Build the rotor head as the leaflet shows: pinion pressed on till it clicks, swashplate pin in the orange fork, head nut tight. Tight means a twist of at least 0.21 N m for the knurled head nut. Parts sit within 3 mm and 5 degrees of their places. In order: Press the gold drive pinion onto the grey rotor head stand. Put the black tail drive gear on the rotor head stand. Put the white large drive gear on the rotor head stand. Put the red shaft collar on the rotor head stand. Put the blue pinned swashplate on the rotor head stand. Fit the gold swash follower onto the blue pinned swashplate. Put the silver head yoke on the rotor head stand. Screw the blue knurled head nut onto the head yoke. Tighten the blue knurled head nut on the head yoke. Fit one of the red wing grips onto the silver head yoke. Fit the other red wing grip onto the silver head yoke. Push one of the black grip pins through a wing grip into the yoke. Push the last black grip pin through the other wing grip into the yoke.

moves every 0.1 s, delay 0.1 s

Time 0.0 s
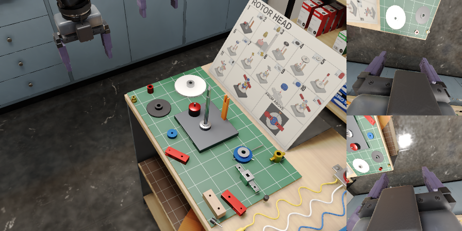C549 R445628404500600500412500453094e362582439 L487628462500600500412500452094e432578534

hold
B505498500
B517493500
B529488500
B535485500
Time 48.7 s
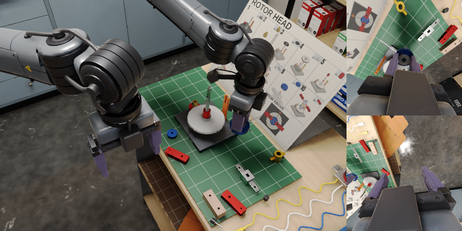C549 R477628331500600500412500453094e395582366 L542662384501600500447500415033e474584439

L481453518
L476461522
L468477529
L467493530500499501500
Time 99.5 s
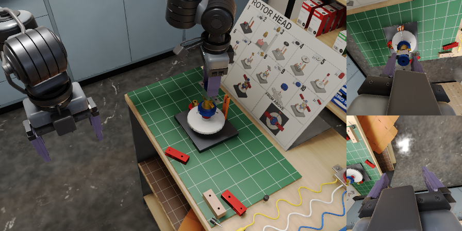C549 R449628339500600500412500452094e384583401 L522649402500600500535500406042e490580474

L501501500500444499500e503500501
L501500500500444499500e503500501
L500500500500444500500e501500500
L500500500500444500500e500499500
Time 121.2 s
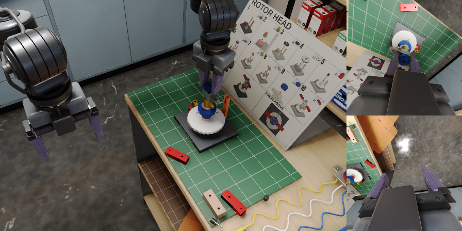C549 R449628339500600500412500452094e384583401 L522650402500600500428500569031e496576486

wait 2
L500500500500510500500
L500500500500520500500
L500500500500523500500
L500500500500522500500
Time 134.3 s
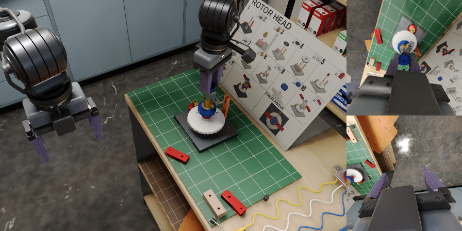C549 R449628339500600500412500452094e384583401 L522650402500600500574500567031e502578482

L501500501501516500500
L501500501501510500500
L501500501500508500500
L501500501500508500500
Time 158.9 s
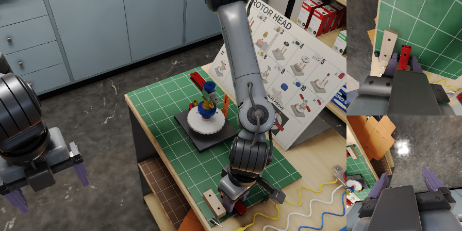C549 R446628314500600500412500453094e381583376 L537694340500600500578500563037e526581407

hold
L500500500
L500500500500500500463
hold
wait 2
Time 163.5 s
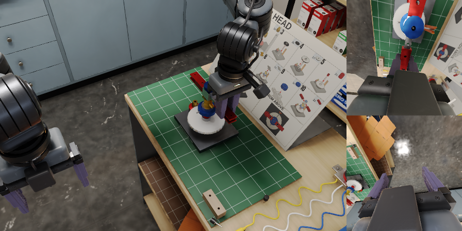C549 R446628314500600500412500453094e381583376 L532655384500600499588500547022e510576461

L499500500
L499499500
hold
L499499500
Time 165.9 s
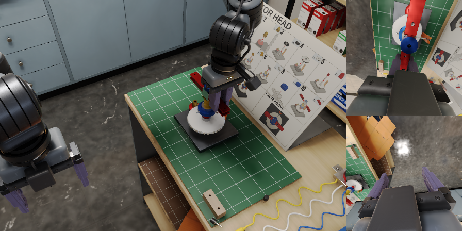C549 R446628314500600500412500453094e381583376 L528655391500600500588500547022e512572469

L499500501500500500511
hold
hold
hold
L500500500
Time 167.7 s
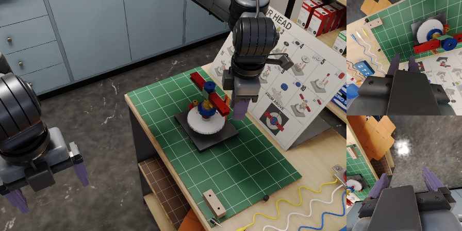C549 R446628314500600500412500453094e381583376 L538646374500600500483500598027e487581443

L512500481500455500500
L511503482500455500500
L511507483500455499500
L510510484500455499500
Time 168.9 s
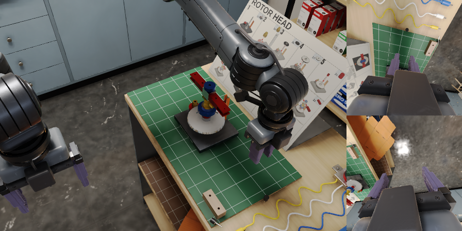C549 R446628314500600500412500453094e381583376 L550663354500600500419500441027e500585427

L508520486500456500500
L508520487500456499500
L508520487501455499500
L507520487501455500500e505493464
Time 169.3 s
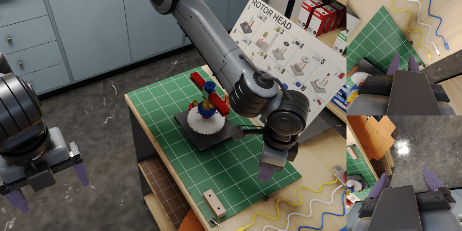C549 R446628314500600500412500453094e381583376 L554673348500600500485500401027e499583406

L508519487500456500500e508493470
L507519489500459499500e512494477
L505519491500471499500e513496485
L504517495500484500500e511496489
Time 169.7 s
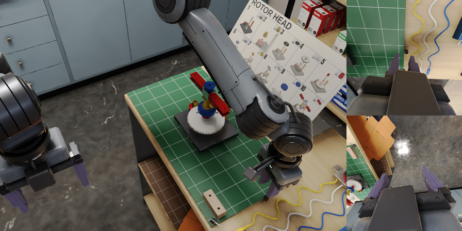C549 R446628314500600500412500453094e381583376 L557682342500600501542501409027e504581395

L502510499500493500500
hold
hold
hold
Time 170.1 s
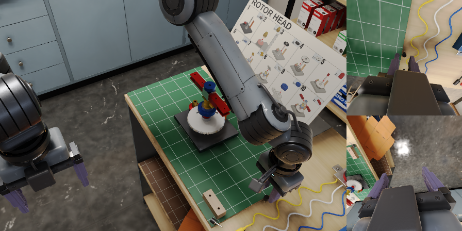C549 R446628314500600500412500453094e381583376 L558685342500600501548501412027e506580393

hold
L499508499
L499516499499500500500
L501515500
L501512500
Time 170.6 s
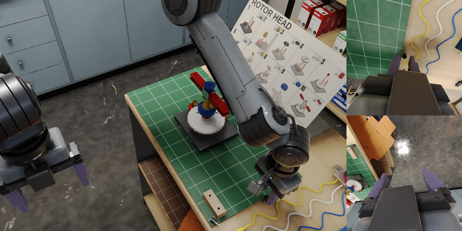C549 R446628314500600500412500453094e381583376 L557689342500600500547500412027e509579392

hold
L500501500
hold
L500500501500500500473
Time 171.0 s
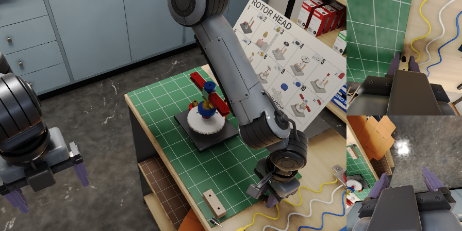C549 R446628314500600500412500453094e381583376 L558691342500600500548500412027e510579391

hold
L500500500
hold
hold
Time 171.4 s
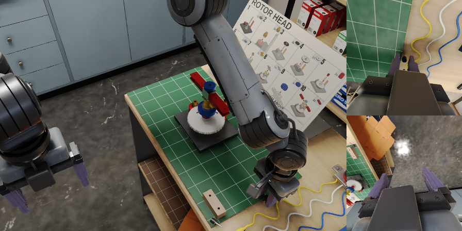C549 R446628314500600500412500453094e381583376 L557691342500600500548500412012e510579391

hold
hold
hold
L499490502500502500500
L497478506501506500500
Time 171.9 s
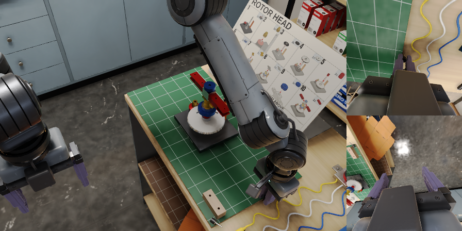C549 R446628314500600500412500453094e381583376 L558689342500600500546500411011e508580392

L490471516501514500500
L485468524500522500500
L482467529500527500500
L482466529500528500500
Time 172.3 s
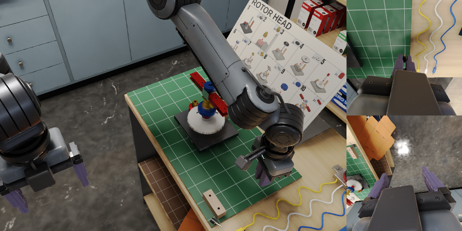C549 R446628314500600500412500453094e381583376 L553677350500600500524500403011e499583404

L481466529500528501500
L481466530501528501500
L481466530501528501500
L482466530500528501500
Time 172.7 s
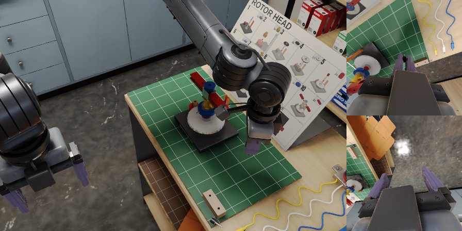C549 R446628314500600500412500453094e381583376 L544660365500600500476500403011e492584433

L482466530500528501500
L481466531501528500500
L480469532501529500500
L479475534500529501500
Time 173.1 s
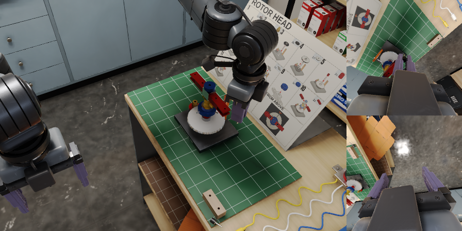C549 R446628314500600500412500453094e381583376 L536645378501600500437501422011e488578453

L478484537500528501500
L478494537501526500500
L484504527500518500500
L491510515500510500500
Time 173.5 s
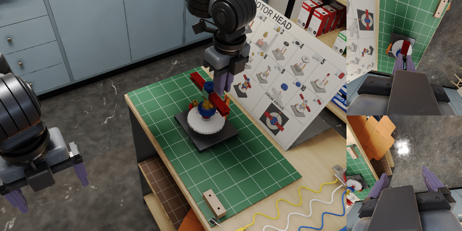C549 R446628314500600500412500453094e381583376 L527642393500600500413500450011e476569465

L496508505
L500502502
hold
hold
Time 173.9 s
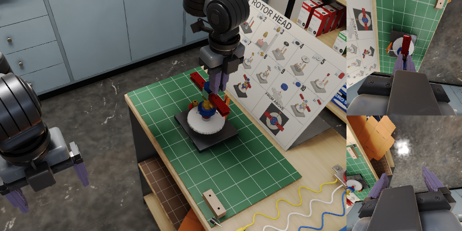C549 R446628314500600500412500453094e381583376 L526644394500600500412500453011e475568466

hold
L500501500
L500502500
L500504500
L500505500
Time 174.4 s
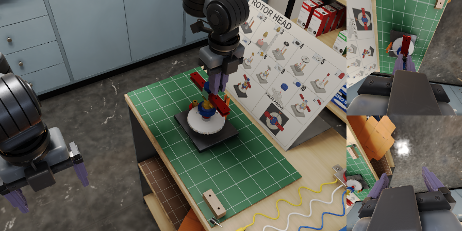C549 R446628314500600500412500453094e381583376 L526644394500600500412500453011e475568465

L500505500
L500505500
L500505500
L500504500
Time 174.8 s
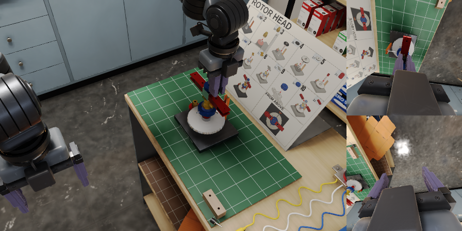C549 R446628314500600500412500453094e381583376 L526647394500600500412500453011e475568465

L500504500
L500505500
L500505500
L500504500
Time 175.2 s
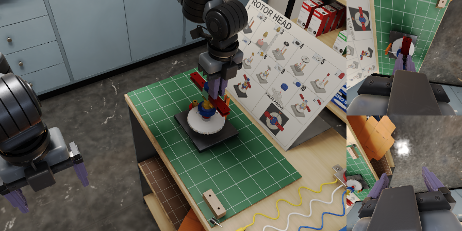C549 R446628314500600500412500453094e381583376 L526649394500600501412500453011e475568464

L500505500
L500505500
L500504500
L500502500
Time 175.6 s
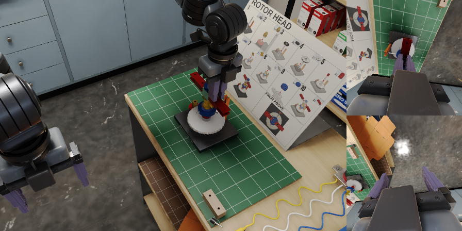C549 R446628314500600500412500453094e381583376 L526651394500600501412500453011e475569463

L500501500
hold
hold
L500500500500501500512
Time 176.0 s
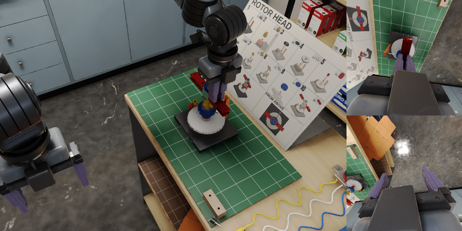C549 R446628314500600500412500453094e381583376 L526651394500600500412500453011e474569463

hold
hold
hold
hold
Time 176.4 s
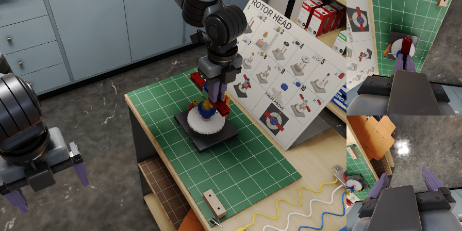C549 R446628314500600500412500453094e381583376 L526651394500600500411500454023e475569463

hold
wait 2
L500490494500502500520
L500482485500506500500
L500489468500513500500
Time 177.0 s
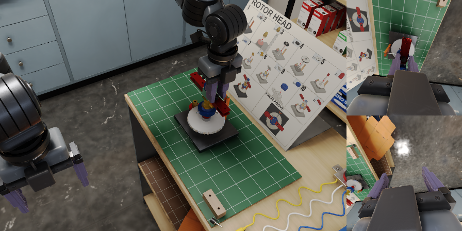C549 R446628314500600500412500453094e381583376 L526648392500600500410500456023e478570464

L499501453500519501500
L499512448500522501500
L498520450500523500500
L498526453500523500500
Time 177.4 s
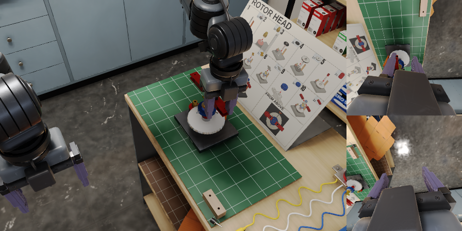C549 R446628314500600500412500453094e381583376 L526651372500600501401500484043e494579453

L499529454499523500500
L498530454499523501500
L499530455500522501500
L499530454499522500500
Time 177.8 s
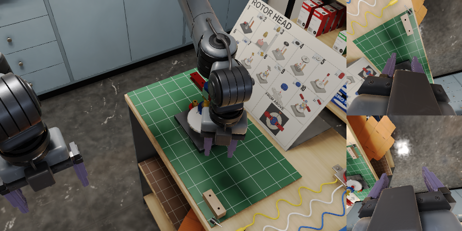C549 R446628314500600500412500453094e381583376 L525664352500600501402500519043e504585433

L499530455499523500500
L498530456499522500500
L498529458499520500500
L499525471500515500500
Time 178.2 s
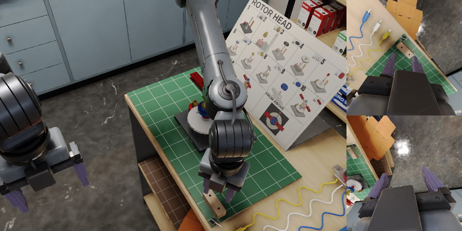C549 R446628314500600500412500453094e381583376 L524678332500600500414500551043e513584410

L500520485500508500500
L500512495
hold
hold
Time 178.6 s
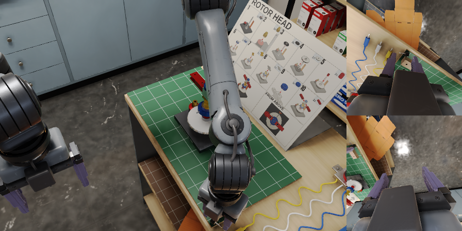C549 R446628314500600500412500453094e381583376 L524685325500600500420500560043e515582402

hold
hold
L500509500500502500500
L499517501
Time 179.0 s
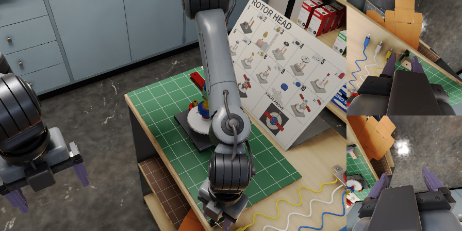C549 R446628314500600500412500453094e381583376 L524685325500600500420500561043e515582401

L499517500500501500500
L499515500
L500513500
L500510500
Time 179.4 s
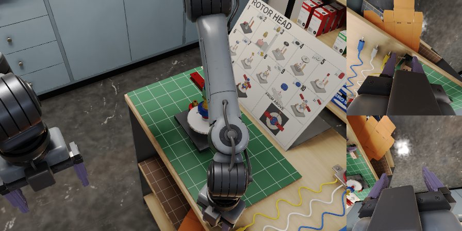C549 R446628314500600500412500453094e381583376 L524693326500600500421500562043e515580394

L500505499
hold
L500500500
L500500500500501500460
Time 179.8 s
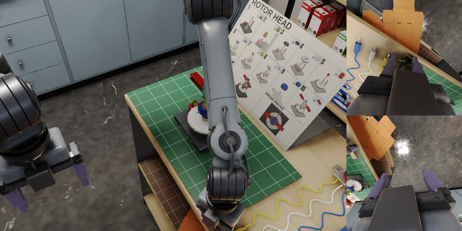C549 R446628314500600500412500453094e381583376 L524695326500600500422500562043e515579392

L500500500500501500460
L500500500500500500460
hold
L500500500500500500462
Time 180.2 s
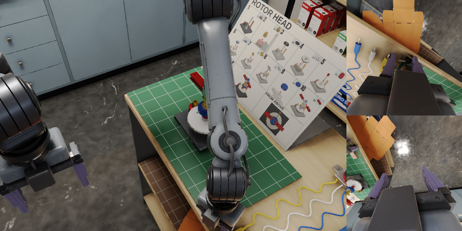C549 R446628314500600500412500453094e381583376 L524695326500600500422500563033e515579392

hold
hold
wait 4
L501489502
L502479505
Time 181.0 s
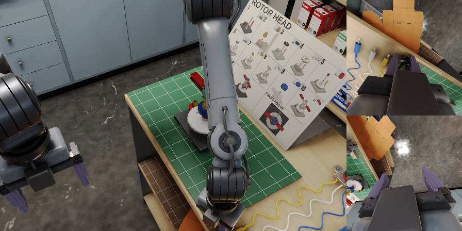C549 R446628314500600500412500453094e381583376 L524693325500600500422500563032e515580395

L507478516500499501500
L512481524
L515488530
L515496531501499500500
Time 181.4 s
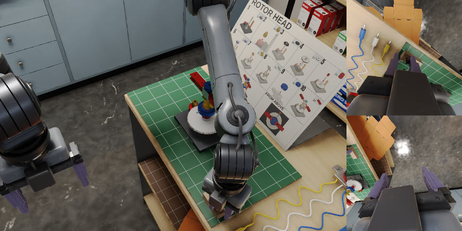C549 R446628314500600500412500453094e381583376 L528684335500600500421500562032e516584412

L515507530
L514515528
L511519523
L508520517
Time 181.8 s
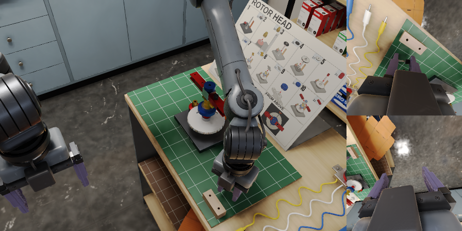C549 R446628314500600500412500453094e381583376 L534690347499600501421499561032e518584419

L505516508
L502509502
L500504500
hold
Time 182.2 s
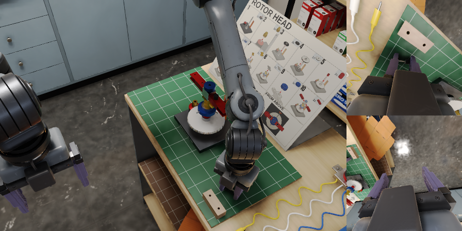C549 R446628314500600500412500453094e381583376 L536695349499600501421499561032e519584417

hold
hold
L500500500500499500515
hold
hold
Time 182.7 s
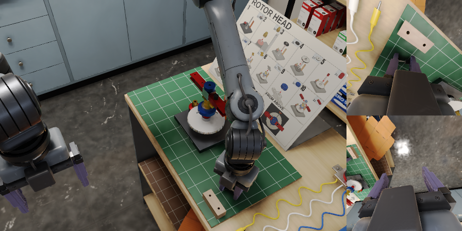C549 R446628314500600500412500453094e381583376 L536695349500600501420499561032e519584417

hold
hold
hold
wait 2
L499489500500505500480
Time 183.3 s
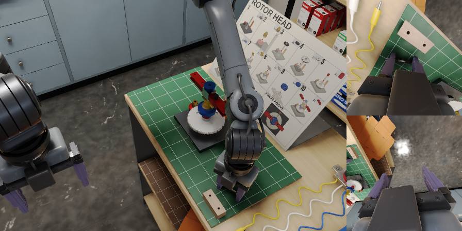C549 R446628314500600500412500453094e381583376 L536695349500600501420499560047e519584417

L499480501500513500500
L498483503500526500500
L497489503500539500500
L497492504500545500500
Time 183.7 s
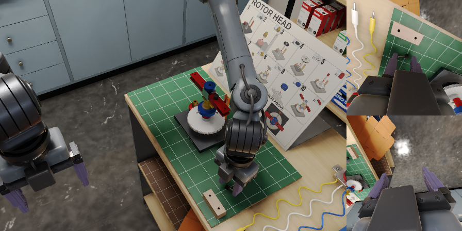C549 R446628314500600500412500453094e381583376 L535688350500600501449500586027e524583423

L497492504500545500500
L497492504500545501500e521493503
L496492504500546501500e521492502
L496492504500545500500e523491500
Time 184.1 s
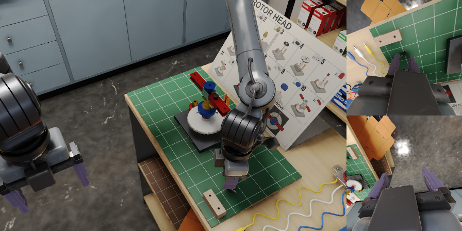C549 R446628314500600500412500453094e381583376 L533684352500600500518500598027e534580424

L497494504500542500500e522491498
L498501502500530500500
L499507502500517500500
L499506501500508500500
